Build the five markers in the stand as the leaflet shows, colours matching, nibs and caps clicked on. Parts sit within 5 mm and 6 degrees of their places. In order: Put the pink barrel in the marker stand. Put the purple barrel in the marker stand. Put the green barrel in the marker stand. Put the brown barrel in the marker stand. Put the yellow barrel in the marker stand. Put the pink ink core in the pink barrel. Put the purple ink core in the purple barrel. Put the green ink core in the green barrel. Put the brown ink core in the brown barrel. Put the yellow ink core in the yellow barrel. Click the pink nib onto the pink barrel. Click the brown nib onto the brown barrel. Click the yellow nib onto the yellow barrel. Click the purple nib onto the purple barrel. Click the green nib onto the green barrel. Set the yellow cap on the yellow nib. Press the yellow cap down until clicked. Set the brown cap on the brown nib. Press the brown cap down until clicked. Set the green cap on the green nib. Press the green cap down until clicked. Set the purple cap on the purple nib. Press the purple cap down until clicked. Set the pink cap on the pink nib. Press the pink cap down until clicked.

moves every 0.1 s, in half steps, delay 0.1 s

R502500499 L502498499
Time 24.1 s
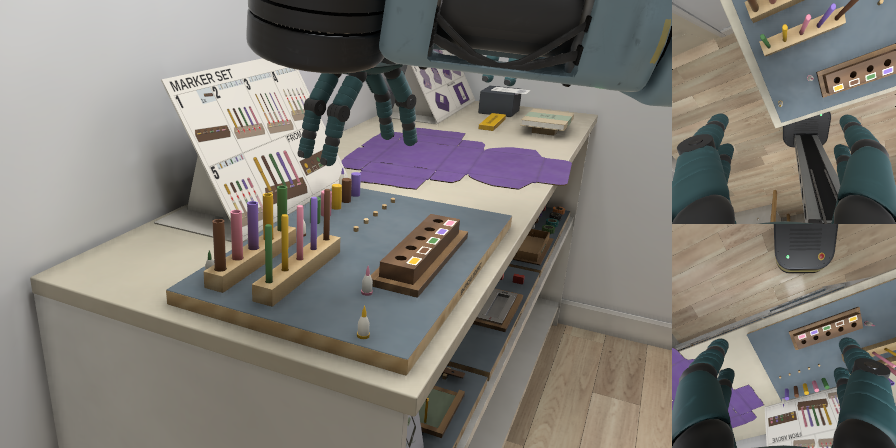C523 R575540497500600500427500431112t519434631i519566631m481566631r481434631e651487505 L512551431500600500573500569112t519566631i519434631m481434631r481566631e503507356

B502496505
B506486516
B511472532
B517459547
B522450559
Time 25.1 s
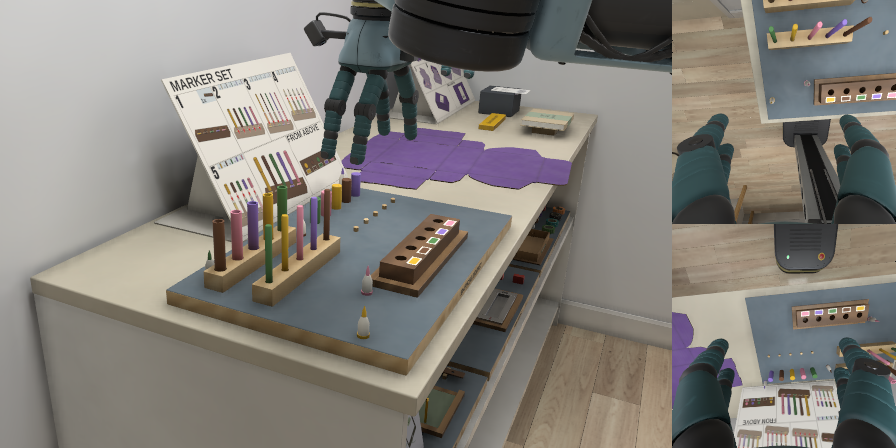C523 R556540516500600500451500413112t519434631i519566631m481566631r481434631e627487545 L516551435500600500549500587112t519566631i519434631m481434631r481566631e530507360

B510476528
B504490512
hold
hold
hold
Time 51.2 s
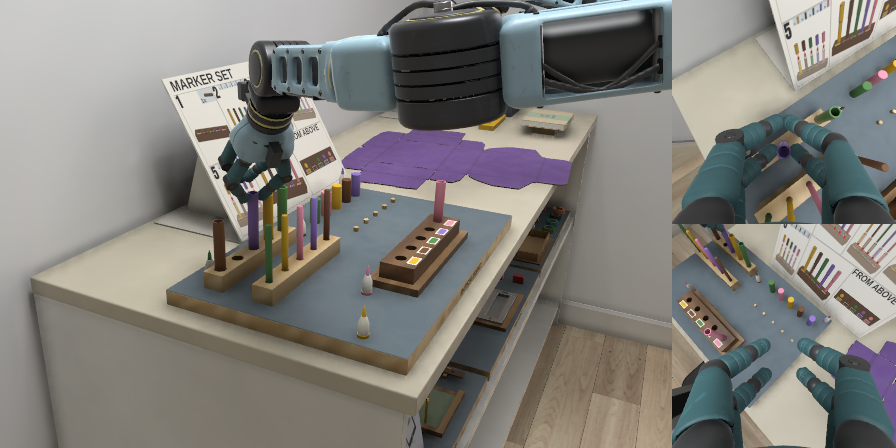C523 R550555547449584482468500595027t519478631i519522631m481522631r481478631e654525561 L474577477474584547588500548000t519505631i519493631m481486631r481514631e529521386

L552378509500498500500
L583396516500496500500
L608418519
L628446524500496500500
L639470526500496500500
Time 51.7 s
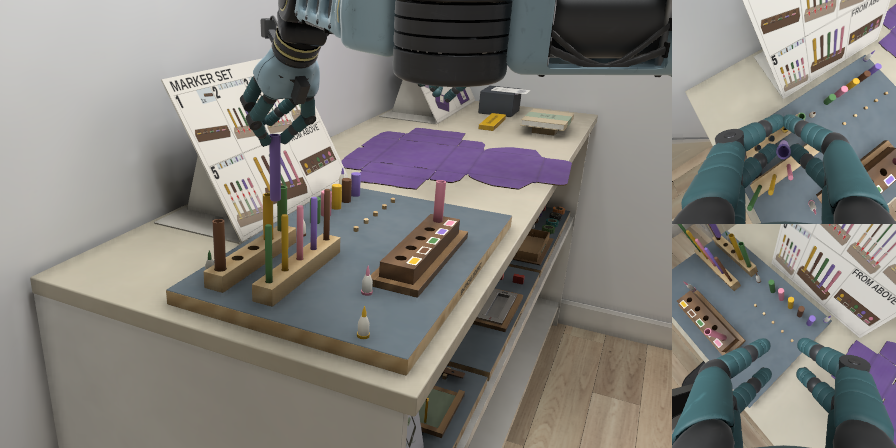C523 R550555547449584482468500595027t519478631i519522631m481522631r481478631e654525561 L487557480473584547587500549000t519506631i519493631m481486631r481514631e528512381

L643490526499494498500
L644506528
L644520528499496498500
L644530528499496498500t500498499i500503498
L641538527500494500500
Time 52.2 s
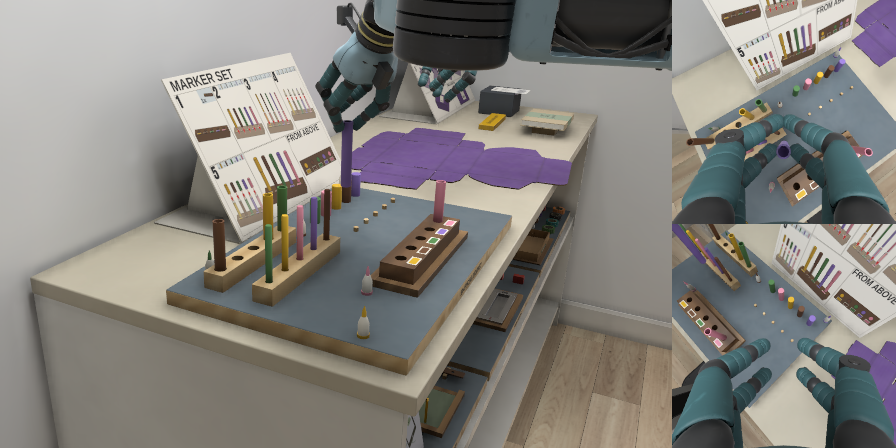C523 R550555547449584482468500595027t519478631i519522631m481522631r481478631e654525561 L516557486471584546585501553000t519506631i519493631m481486631r481514631e528511384

L637544526
L628550524502496499500e499512558
L613554522e503520557
L591556515501498498500i500503499e503520549
Re498500501 L565552510e506526538
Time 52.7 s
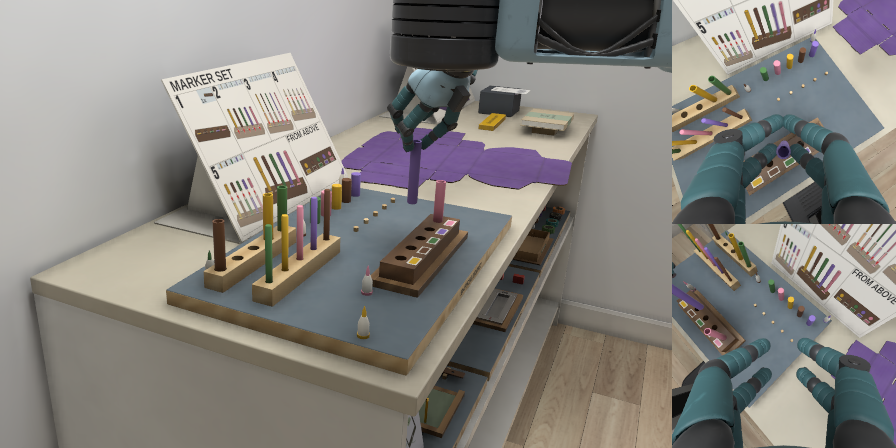C523 R550555547449584482468500595027t519478631i519522631m481522631r481478631e653525561 L538565490469584546583501555000t519505630i519492630m481486631r481514631e528514394

L540542504
L520530499
L510520497500500500500
L503512497
hold
